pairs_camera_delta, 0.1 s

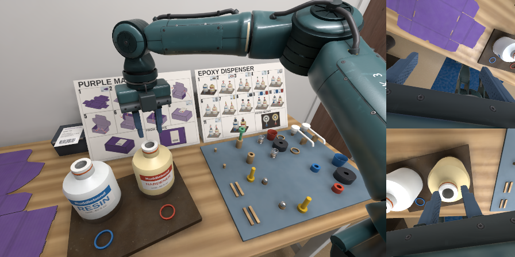R -110 3 444, -1 81 59, 90 -24 35, 37. L -542 -25 146, 0 81 59, 88 -28 38, 110. Base. Head -19 36. Camera 490, 0 -80 -59

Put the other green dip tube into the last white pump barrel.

R: position x=+44 y=-12 z=+23 rotation rx=+0.0 ry=+1.6 rz=+1.2 | head pan=+0.1 tilt=+0.0
